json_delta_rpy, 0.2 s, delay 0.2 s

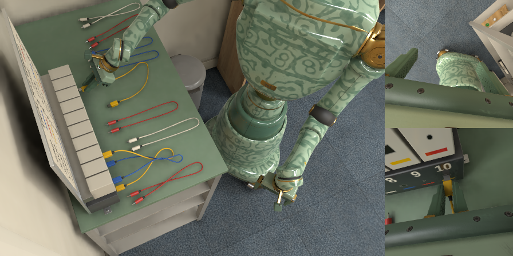R 455 -586 888, 58 -42 -70, -59 -81 0, 15. L 431 198 789, 0 0 -100, 0 -100 0, 110. Base. Camera 934 40 2041, -42 -16 -89, -50 87 8

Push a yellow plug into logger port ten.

{"right": {"position": {"x": 6.6, "y": -4.9, "z": 0.1}, "grip": 0.00}}
